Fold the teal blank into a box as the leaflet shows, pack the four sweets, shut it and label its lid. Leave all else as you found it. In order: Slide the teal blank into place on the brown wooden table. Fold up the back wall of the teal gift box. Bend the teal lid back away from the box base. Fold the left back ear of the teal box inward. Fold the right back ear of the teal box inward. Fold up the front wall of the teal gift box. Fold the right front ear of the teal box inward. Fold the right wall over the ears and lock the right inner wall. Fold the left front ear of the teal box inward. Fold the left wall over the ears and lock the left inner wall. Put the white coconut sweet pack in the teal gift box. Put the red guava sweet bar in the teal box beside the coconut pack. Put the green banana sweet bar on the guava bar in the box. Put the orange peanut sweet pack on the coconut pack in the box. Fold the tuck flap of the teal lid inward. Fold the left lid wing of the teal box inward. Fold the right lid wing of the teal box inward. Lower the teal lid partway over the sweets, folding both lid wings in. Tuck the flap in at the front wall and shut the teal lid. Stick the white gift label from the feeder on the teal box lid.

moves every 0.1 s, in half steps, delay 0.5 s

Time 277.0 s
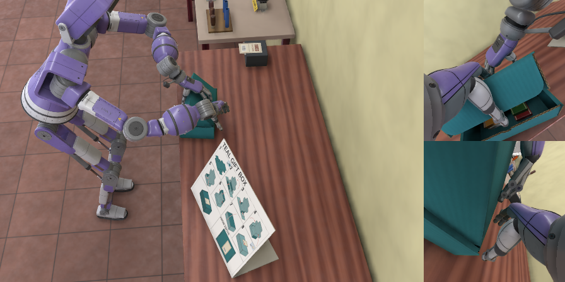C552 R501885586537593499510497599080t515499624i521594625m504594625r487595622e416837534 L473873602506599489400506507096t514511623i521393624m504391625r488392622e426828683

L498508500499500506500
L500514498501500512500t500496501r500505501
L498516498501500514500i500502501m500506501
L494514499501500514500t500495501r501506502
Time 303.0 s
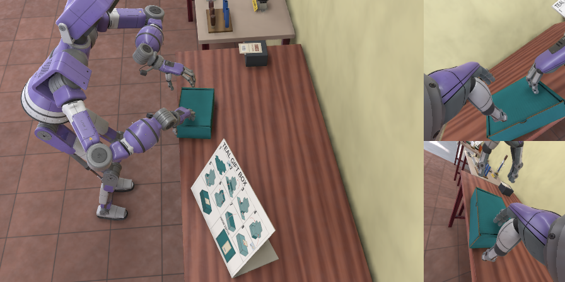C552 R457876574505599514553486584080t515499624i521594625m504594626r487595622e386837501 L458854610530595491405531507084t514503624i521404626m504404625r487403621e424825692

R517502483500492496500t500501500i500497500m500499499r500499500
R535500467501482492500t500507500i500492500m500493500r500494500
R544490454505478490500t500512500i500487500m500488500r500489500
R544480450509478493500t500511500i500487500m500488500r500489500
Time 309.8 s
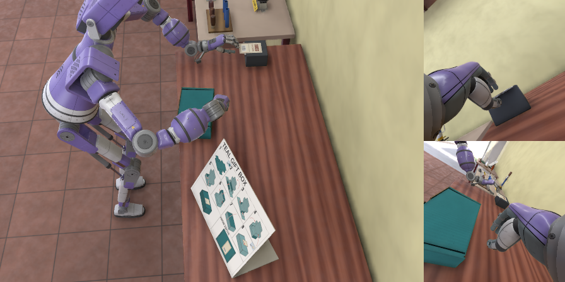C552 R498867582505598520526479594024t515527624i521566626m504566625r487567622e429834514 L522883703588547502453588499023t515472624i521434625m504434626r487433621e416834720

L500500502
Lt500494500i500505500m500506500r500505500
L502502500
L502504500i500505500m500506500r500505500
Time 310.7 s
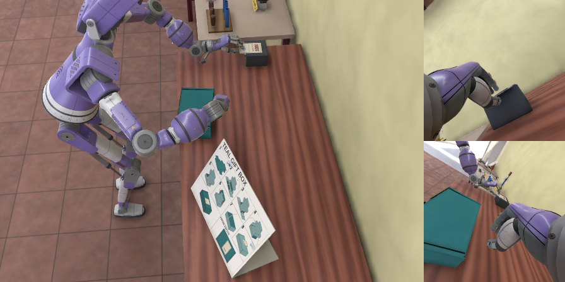C552 R498867582505598520526479594024t515527624i521566626m504566625r487567622e429834513 L526883704588547503453588498013t515467625i521439625m504440626r487438621e419834717

Li500502500m500502499r500505500
Lt500496498i500504498m500504499r500506500
Lr500501500
Lr501502499
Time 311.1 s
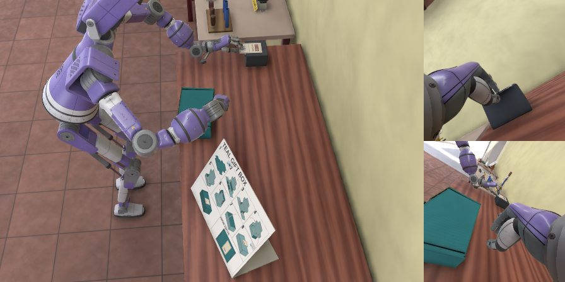C552 R498867582506598520526479594024t515527624i521566626m504566625r487567622e429834514 L526884704588547503453588498003t515462625i521444626m504444626r487444622e419835717

Li500502499r501502499
Lr500501499
hold
hold
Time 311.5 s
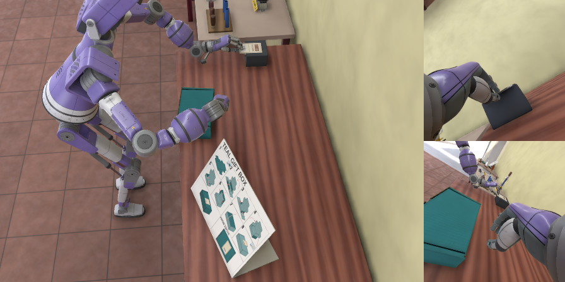C552 R498867582505598520526479594024t515527624i521566626m504566625r487567622e428834513 L526883704588547503453588498001t515461625i521445626m504445625r487448622e419835717

L500498500t501496499
L500488500
L494466499
L484440499500502498500
L470428497499502490500t500498499
L462432499500502480500
L456442500500504472500e474484524
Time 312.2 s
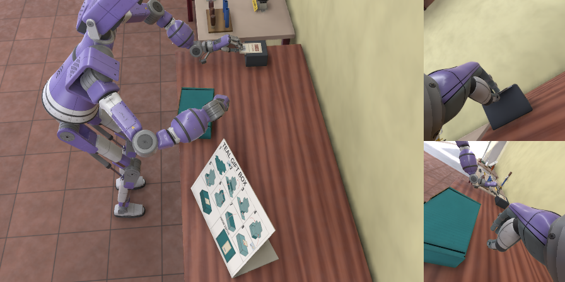C552 R498867582505598520526479594024t515527624i521566626m504566625r487567622e429834514 L526883704588547503453588498000t515460624i521445625m504446625r487447621e419834718

L452448500501504468500
L460460501500504474500
L480480500499502486500
hold
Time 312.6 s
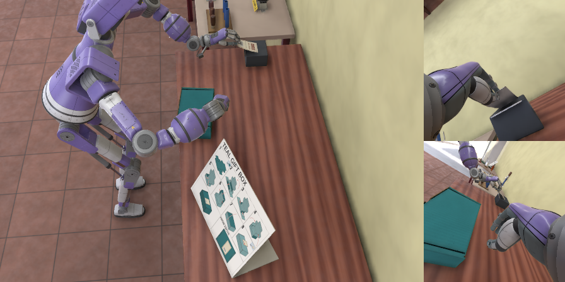C552 R498867582505598521526479594024t515527624i521566626m504566625r487567622e428834513 L521869703591541503459591499000t515459624i521446625m504446625r487448621e413828725

hold
Lm500502499
hold
hold
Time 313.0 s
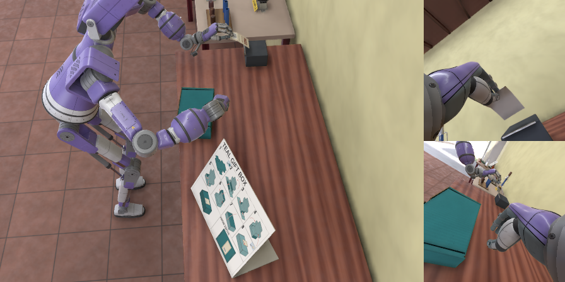C552 R498867582505598521526479594024t515527624i521566626m504566625r487567622e429834513 L513860703597525501475597500000t515459624i521446625m504447625r487448621e409827728

hold
hold
R467500487489500507500t500499500i500501500m500502500r500501500 L481498460500502498500
R432502474479500512500 L461496420500504496500
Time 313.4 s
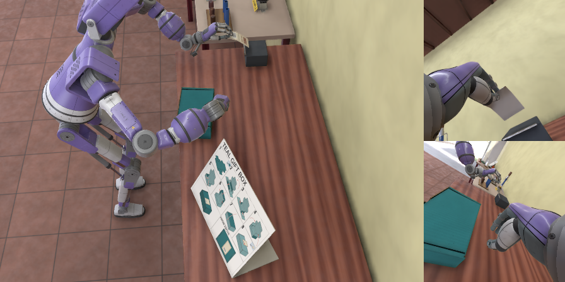C552 R498867582505598520526479594024t515527624i521566626m504566625r487567622e429834513 L514860703597524500476597500000t515459624i521446625m504447625r487448621e409827728

R419506463475500516500 L450494401500506496500
R425512463477500516500 L448494401500506496500e503512492
R456510478485500511500 L452496406500504496500e509514487
L452498404500504496500e511522483
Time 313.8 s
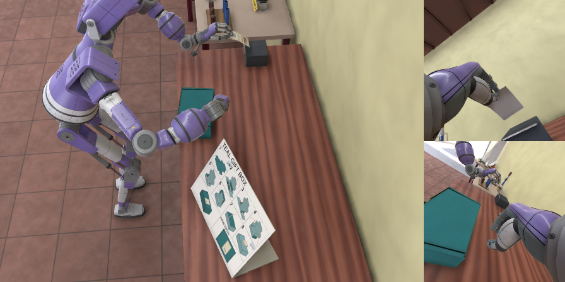C552 R496867581504598518527482595024t515527624i521567626m504566625r487567622e428833512 L512860700597524500476597500000t515459624i521446625m504447625r487448621e409827728

R500500500500500502500 L452500404498504496500e514530479
L452498406498504496500e516532473
L450500405500504496500e517536467
R500500500 L450500403500502496500e519540462
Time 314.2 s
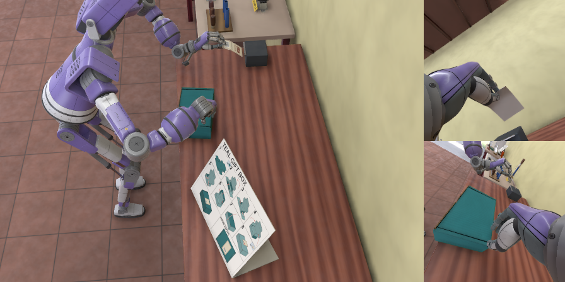C552 R481869573494600502528500596026t515526624i521567626m504568625r487567622e421828505 L502859680598521497479598501000t515459624i521446625m504447625r487448621e409830726

L450504403500502496500e520546454
L450504401500502496500e519548447
L450506403500502496500e517548441
L450506403498502496500e516550433
